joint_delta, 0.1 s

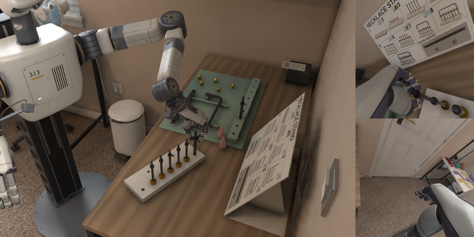R joints 92 71 -69 134 -112 103 -100, 443 -298 241, 0 0 -100, 91 -41 0, 96, tips 15 -12 123, 21 106 124, 4 106 125, -13 107 122, -28 104 102. L joints 108 47 -118 106 60 -79 105, 587 276 115, 0 0 -100, -77 -64 0, 13, tips 15 -32 124, 24 -60 126, 6 -59 125, -10 -42 58, -22 -41 52. Torso joints 633. Base. Camera 1135 -402 897, -54 57 -62, 73 68 -1

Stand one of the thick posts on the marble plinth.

L500500500500500500500508t500505500i500495500m500494500r500500500l500500500 B500500500
